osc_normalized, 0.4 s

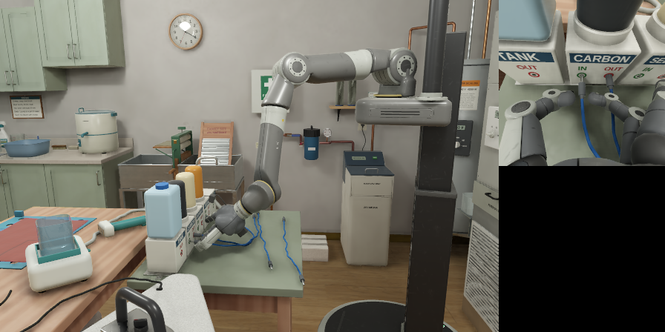R 595 453 772, 75 17 -64, 23 -97 2, 20, tips 0 -23 157, 30 125 157, 0 21 160, -30 124 157. Camera -16 1428 1276, 40 -89 -21, -92 -40 -2

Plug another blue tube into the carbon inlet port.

[0.000, 0.000, 0.000, 0.000, 0.000, 0.000, 0.88, 0.000, 0.031, 0.000, 0.000, 0.000, 0.000, 0.000, -0.038, 0.000, 0.000, 0.000, 0.000]
